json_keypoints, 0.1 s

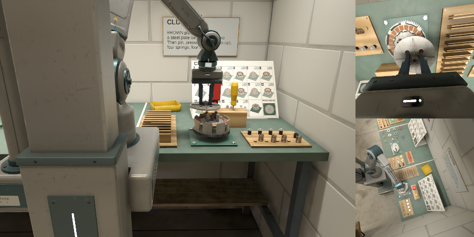R 358 -298 924, 6 0 -100, 0 100 0, 25. Base. Camera -573 -177 1155, 95 -2 -31, -1 -100 1
{"arm": {"points": [351.1, -298.6, 1043.4, 357.7, -320.9, 923.6, 357.9, -275.6, 923.7]}, "base": [0.0, 0.0, 0.000]}

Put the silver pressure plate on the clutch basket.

{"arm": {"points": [328.3, -321.9, 1037.0, 334.9, -331.7, 917.2, 334.9, -311.7, 917.2]}}
